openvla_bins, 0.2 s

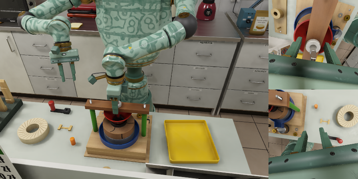R -282 -48 892, 7 95 32, -98 13 -17, 33. L -69 63 832, 0 79 61, 11 -61 78, 60. Base. Camera 790, 0 -79 -62

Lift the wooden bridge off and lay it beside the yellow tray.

128 128 128 128 128 128 77 128 128 128 128 128 128 140 128 128 128
